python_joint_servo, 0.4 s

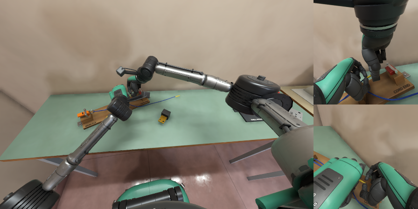R joints 82 28 -80 88 63 -58 48, 573 24 62, -17 22 -96, 94 33 -9, 3, tips 19 32 106, 19 57 108, 7 44 65, -10 42 57, -21 41 52. L joints 33 19 -46 112 -21 -76 70, 568 50 60, 48 -10 -87, -85 -30 -43, 0, tips 18 -37 106, 19 -53 109, 7 -44 63, -10 -41 57, -22 -42 51. Torso joints 214. Base. Head -11 40. Camera 152 -17 459, 64 -15 -76, -19 -98 3
right.servo_j([1.436, 0.492, -1.397, 1.543, 1.102, -1.014, 0.843])
right.gripper.move(0.003)
right.move_thumb(0.019, 0.032, 0.106)
right.move_index(0.019, 0.057, 0.108)
right.move_middle(0.007, 0.044, 0.065)
right.move_ring(-0.010, 0.042, 0.057)
right.move_little(-0.021, 0.041, 0.052)
left.servo_j([0.573, 0.335, -0.797, 1.960, -0.372, -1.335, 1.229])
left.gripper.move(0.000)
left.move_thumb(0.018, -0.037, 0.106)
left.move_index(0.019, -0.053, 0.109)
left.move_middle(0.007, -0.044, 0.063)
left.move_ring(-0.010, -0.041, 0.057)
left.move_little(-0.022, -0.042, 0.051)
torso.move(0.214)
base.move(0.000, 0.000, 0.000)
head.move(-0.199, 0.700)

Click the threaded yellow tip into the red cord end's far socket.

right.servo_j([1.436, 0.507, -1.391, 1.545, 1.113, -1.014, 0.827])
right.gripper.move(0.005)
right.move_thumb(0.018, 0.032, 0.106)
right.move_index(0.019, 0.062, 0.108)
right.move_middle(0.006, 0.044, 0.074)
right.move_ring(-0.010, 0.041, 0.063)
right.move_little(-0.021, 0.040, 0.057)
left.move_thumb(0.019, -0.043, 0.104)
left.move_index(0.020, -0.048, 0.106)
left.move_middle(0.007, -0.045, 0.063)
left.move_ring(-0.010, -0.043, 0.055)
left.move_little(-0.021, -0.041, 0.052)
head.move(-0.197, 0.700)
